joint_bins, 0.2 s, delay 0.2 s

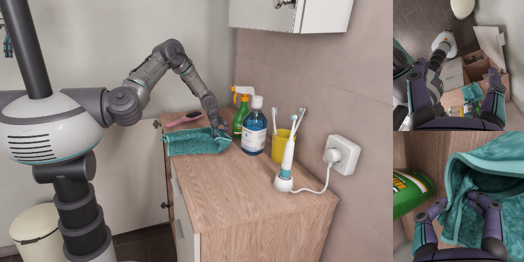R joints 127 27 -44 98 -132 12 -29, 247 -509 847, 9 -37 -93, -49 80 -36, 27, tips 0 -20 96, 8 17 96, -8 18 97. L joints 161 32 56 83 144 109 22, 262 170 1188, 0 0 -100, 94 -34 0, 83, tips 0 50 96, 8 -49 97, -8 -49 97. Torso joints 287. Camera -618 -322 1290, 90 -8 -43, -10 -100 -1

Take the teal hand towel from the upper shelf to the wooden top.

130 126 126 130 128 130 128 89 128 130 128 128 124 128 128 125 128 128 128 128 128 128 128 128 255 128 128 128 128 128 128 128 128 128 128
